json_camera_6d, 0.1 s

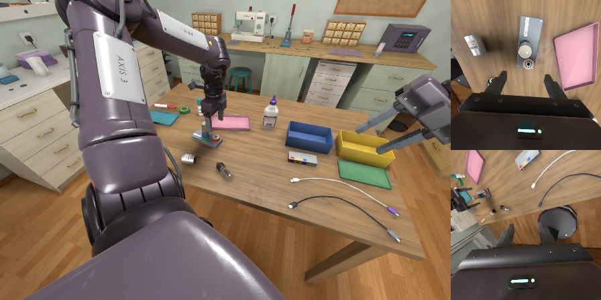R 314 -25 368, -43 47 77, 68 73 -7, 50. L -41 -110 713, 0 71 71, 47 -62 62, 80. Camera 545, 0 -71 -71
{"right": {"position": [0.314, -0.025, 0.368], "rotation": [0.595, -0.490, 0.637, 0.677, 0.733, -0.069], "gripper": 0.050}, "left": {"position": [-0.041, -0.110, 0.713], "rotation": [-0.881, -0.332, 0.339, 0.474, -0.622, 0.623], "gripper": 0.080}}

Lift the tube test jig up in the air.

{"right": {"position": [0.317, -0.028, 0.377], "rotation": [0.580, -0.506, 0.639, 0.675, 0.737, -0.029], "gripper": 0.050}, "left": {"position": [-0.042, -0.105, 0.718], "rotation": [-0.858, -0.359, 0.366, 0.513, -0.610, 0.604], "gripper": 0.080}}
